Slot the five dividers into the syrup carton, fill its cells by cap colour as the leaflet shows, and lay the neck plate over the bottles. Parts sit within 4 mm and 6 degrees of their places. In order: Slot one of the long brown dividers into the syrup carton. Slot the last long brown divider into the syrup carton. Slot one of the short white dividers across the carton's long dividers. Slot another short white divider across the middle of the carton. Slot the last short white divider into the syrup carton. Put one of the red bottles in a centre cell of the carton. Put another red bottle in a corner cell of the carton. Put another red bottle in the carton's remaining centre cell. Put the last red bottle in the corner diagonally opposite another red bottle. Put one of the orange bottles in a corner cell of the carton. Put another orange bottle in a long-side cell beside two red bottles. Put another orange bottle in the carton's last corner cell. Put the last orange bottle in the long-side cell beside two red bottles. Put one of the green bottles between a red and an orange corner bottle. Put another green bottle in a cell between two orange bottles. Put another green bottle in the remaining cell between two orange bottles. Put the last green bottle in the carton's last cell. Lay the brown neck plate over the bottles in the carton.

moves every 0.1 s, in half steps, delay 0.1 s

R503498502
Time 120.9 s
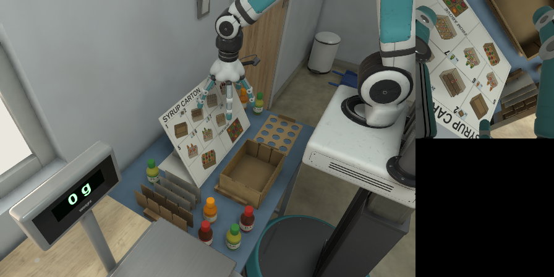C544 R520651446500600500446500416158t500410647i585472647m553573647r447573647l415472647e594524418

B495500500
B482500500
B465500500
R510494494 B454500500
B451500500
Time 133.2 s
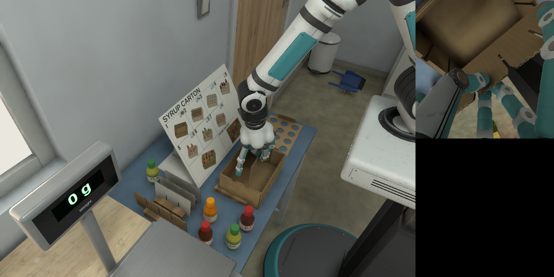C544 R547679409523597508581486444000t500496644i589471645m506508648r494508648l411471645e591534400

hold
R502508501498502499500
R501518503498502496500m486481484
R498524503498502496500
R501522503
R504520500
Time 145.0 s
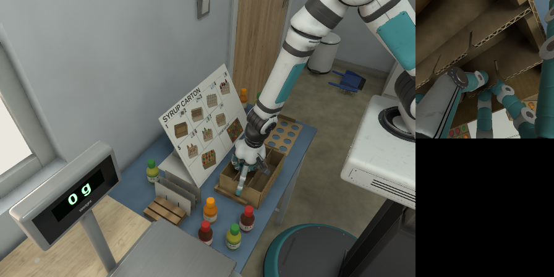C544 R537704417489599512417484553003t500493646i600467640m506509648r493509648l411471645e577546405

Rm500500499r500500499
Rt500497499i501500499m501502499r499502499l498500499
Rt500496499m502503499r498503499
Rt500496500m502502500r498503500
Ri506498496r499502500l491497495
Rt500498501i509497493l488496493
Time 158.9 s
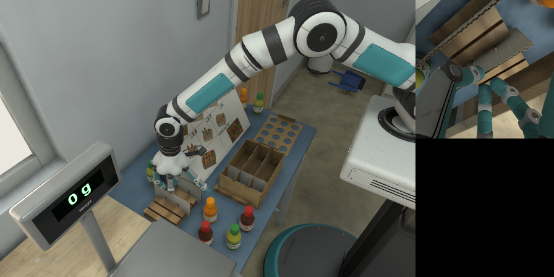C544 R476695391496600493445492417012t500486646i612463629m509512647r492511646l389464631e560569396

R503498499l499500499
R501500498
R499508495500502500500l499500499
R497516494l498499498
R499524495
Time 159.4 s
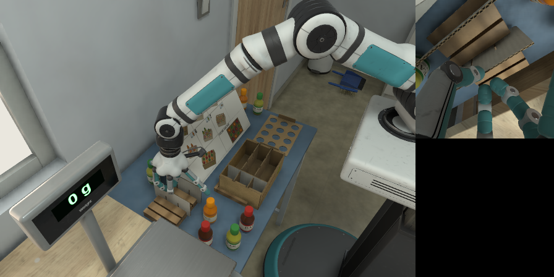C544 R476696390495600493444491418012t500486646i612463629m509512647r492511646l389464631e559569395

R501526498
R503526502l499500499
R503526502l501501501
R504520500i496501504
R504512500t500503500i492502508m498497500r502498500l499499499
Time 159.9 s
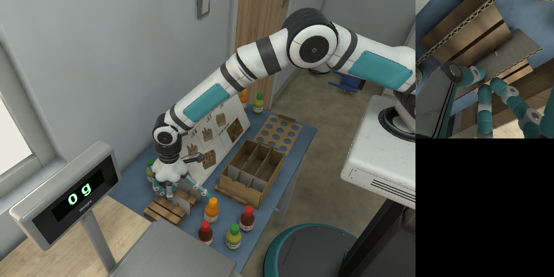C544 R475702390498600492444492418012t500486646i621461621m509512647r492511646l389464631e557575395

Rt500504500m497496500r502496500
R504508500t500504500i492502508m497496500r503496500l497499497
Rt500504500m496496499r503496500
Rt500504500m495495501r504495501
Rt500499500m495494502r505494502
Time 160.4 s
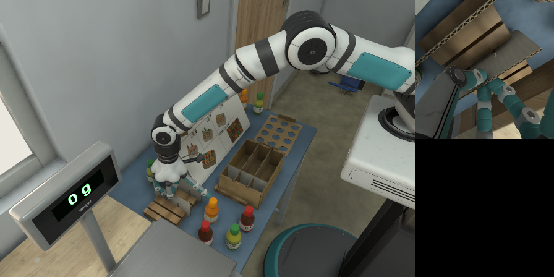C544 R475702390499600492444493418004t500491647i620461622m507508648r493508648l389464631e556576395

Rt500504497i493502507m495494497r505495497
Rt500513492m491489489r509489489l501500501
Rt500522485m487485482r513484482l504501503
Rt500522484m486484482r514483482l506502505
Rt500521486m486482483r514481483l507502505
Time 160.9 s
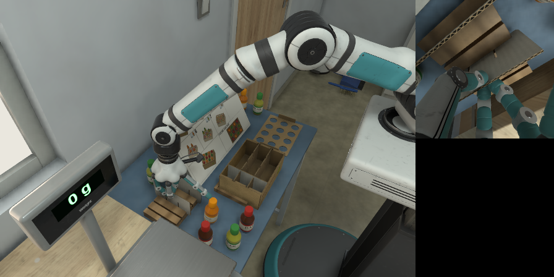C544 R475702390499600491444493418000t500494645i619461622m506507647r494507647l392465634e556576395

Rt500519487m486481484r514481484l506502505
Rl506502504
Rl506502504
hold
R504496500l505502503
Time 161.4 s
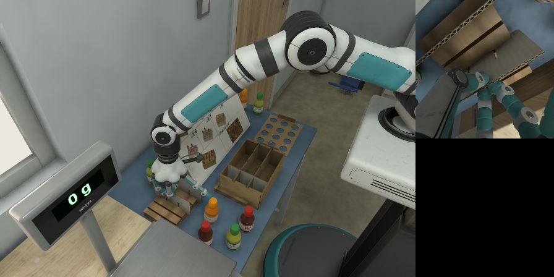C544 R475702390499600491444493418000t500494645i619461622m506507647r495507647l401468640e556576395

R504474500l505502503
R511450504i493502507l505502503
R524430510t500517489i494502506m487482486r513482486l504501502
R547424518500500504500t500512492i494502505m489486489r511485489
R567424525498500503500t500514492i494502505m488485488r512484488l502501501
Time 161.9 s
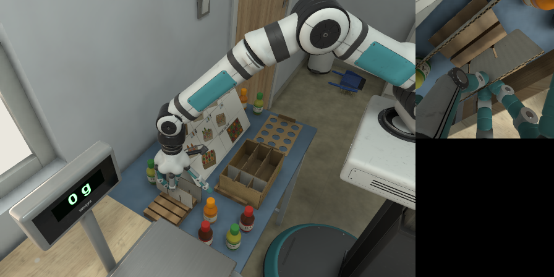C544 R479691391495600493444491418000t500494645i611464631m506507647r494507647l407470644e561567396

R584430530497498501500t500513492i494502505m489485489r511485488l502501501
R592438533t500515490i494502505m488484487r512483486
R599452537t500517488i494502504m486482485r514482485
R601462540498500499500t500519486i494502504m485481483r515480483l501500500
R605474543i494502504l501500500
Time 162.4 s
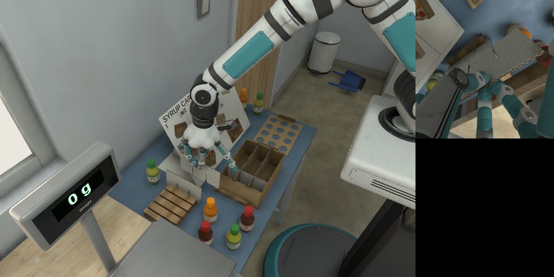C544 R502675400494599491445489417000t500494645i602467638m506507648r495507648l410471645e578545400

R605486543498498499500i493502504l501500500
R607498544t500517488i493502504m486482485r514482484
R606506545t500519487i493502504m485481484r515480483
R603516546498498499500t500514491i494502503m488485488r512484487l501500501
R600528547t500512492r511485488l501500500
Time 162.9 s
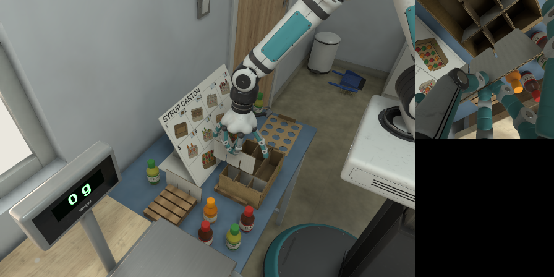C544 R529674412494599489446488417000t500495645i592470643m506507648r495507648l411471645e594533405

R587532541497500498500
R564528533
R541520521498498499500m489486489l499500500
hold
Rr512485488
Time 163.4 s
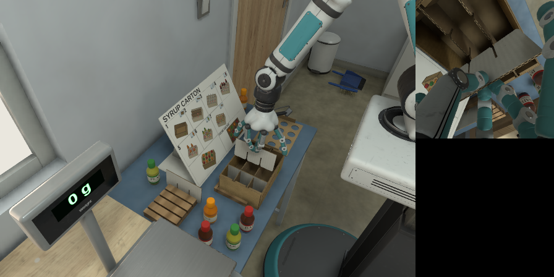C544 R546681420495599487446486417000t500494645i589471645m506507648r494507648l411471645e598531410

R503498499
hold
R504502500501500498500
R504508500504500498500
R503516499
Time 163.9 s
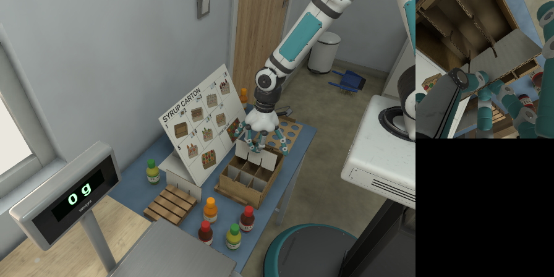C544 R546682420496599487446487417000t500494645i589471645m506507648r495507648l411471645e598532411

R503520499
R503526502
R503534502500498500500
R503540502
R502542501
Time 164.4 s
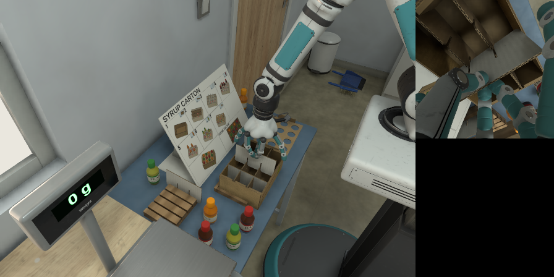C544 R546689420497599488447488416000t500494645i589471645m506507648r495507648l411471645e592535412

R502544501
R503544499
R504538500
R504532500
R502522501t500507496m494493495r506492495
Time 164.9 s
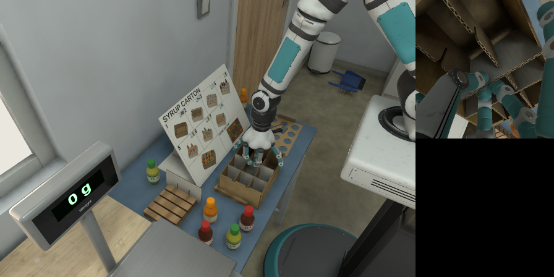C544 R546701420497599488447488416000t500494645i589471645m506507648r495507648l411471645e583543415

Rt500501500m500499500r500499500
R503500499t500499500m500501500r500501500
Rm500500499r500500499
Rt500499499m500500499r500500499
Rt500499499m500500499r500500499
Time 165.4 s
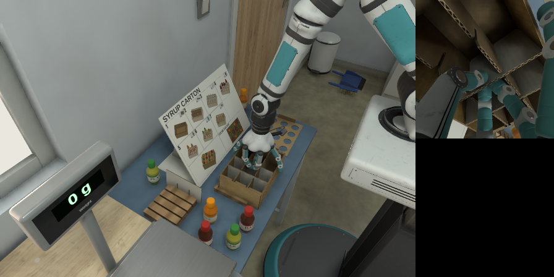C544 R546703420496599488447488416004t500492646i589471645m507509648r493509648l411471645e581545416

Rt500495499i502500499m502503499r498503499l499499499
Rt500493501i511496494l488496493
Ri516495491m501502499l484495491
Rt500498502r499501500l484495490
Rt500500501i512496491m499500500l488496491
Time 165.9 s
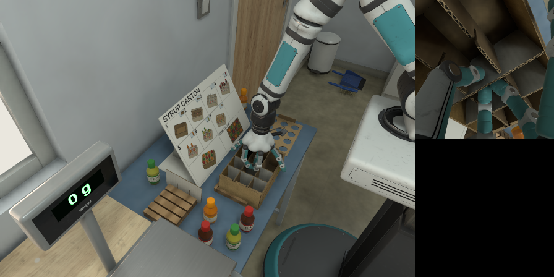C544 R546703420496599488447488416013t500485646i601467639m509511647r492512647l398467638e581545416

Ri509497493l495498495
Ri507498494l496499496
hold
Rl496499496
R502486501
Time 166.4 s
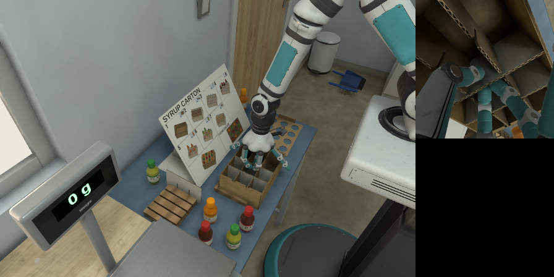C544 R546703420496599488447488416012t500486647i612464630m508511647r491512647l394466636e581545416

R503466502i501500499
R497450494
R483448478502502501500
R462454457
R441460438
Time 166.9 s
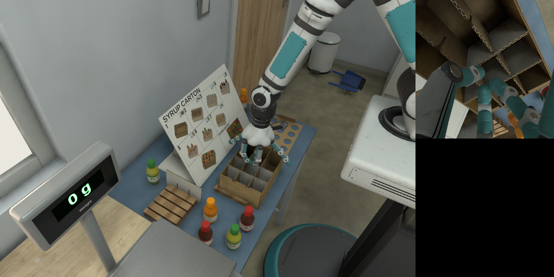C544 R544693417496599489446489416012t500486647i613464629m508511647r491512647l394466636e587539412

R425468431500500500500
R418478429500502500500
R415486435500502500500
R411492439
R404498446502500501500
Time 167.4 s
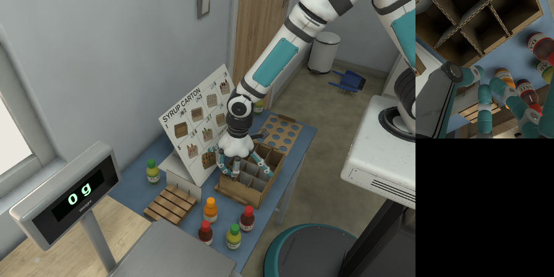C544 R522687399497599491445490417012t500486647i613464629m508511647r491512647l394466636e583540401

R402504454
R400510469
R398516489499502502500
R408518516501502503500
R425520545
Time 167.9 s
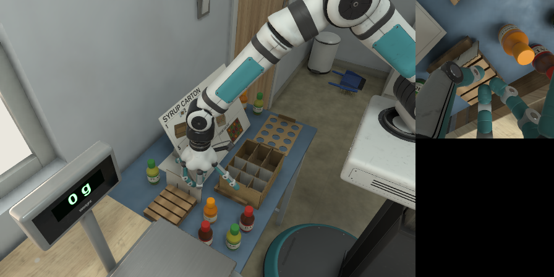C544 R495690390497600492445491417012t500486647i613464629m508511647r491512647l394466636e570553396

R449518560501502503500
R472516560
R491508543502500501500
hold
R502498504
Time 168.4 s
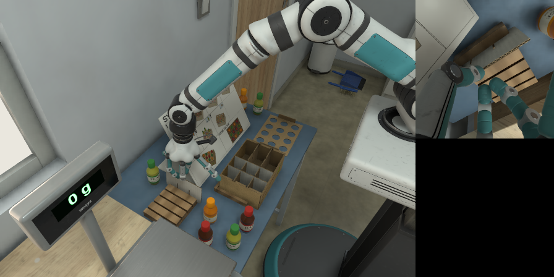C544 R485694403496600493444492417012t500486647i613464629m508511647r491512647l394466636e563563402

hold
hold
hold
R504508500501502503500
R504518500
R503526499
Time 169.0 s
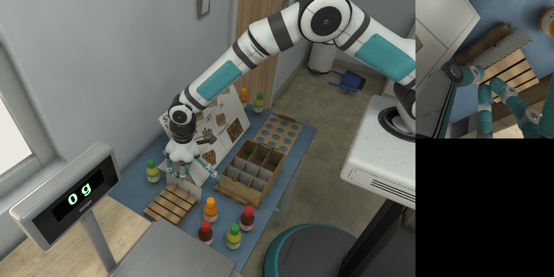C544 R485695403495600493444492418012t500486647i613464629m508511647r491512647l394466636e563563402

R502528501
R502526501
R503522499t500502500m499498500r502498500l493498494
R500512496t500505500m497495500r504495500
R497504494t500505500l494498494
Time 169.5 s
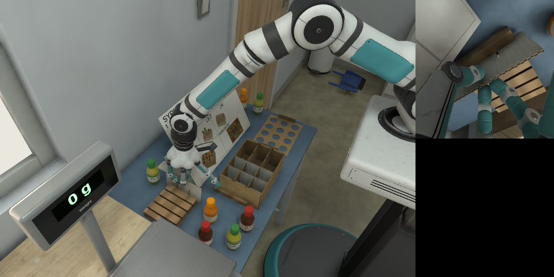C544 R485703403495600493444492418012t500486647i613464629m508511647r492511647l393466635e560568402

R499498495t500506499m496495499r504494499
Rt500506500m495494501r505494501
Rt500504497m494494498r506493498
Rt500513491i495501504m491489490r509489490l499499499
R502496501t500520484i494502505m486483483r514483482l502500501
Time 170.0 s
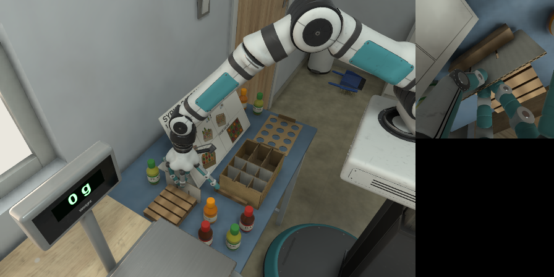C544 R484703402495600493444492418002t500492648i613464629m507507650r494507651l391465633e560569401

R502476501t500523483i494502505m486483482r514483482l504501503
R504452498t500522485i494502505m486482484r514482484l505502504
R511436485t500520486i494502505l503501503
R519432472497500501500t500520486i494502504l502501501
R540434463i494502504
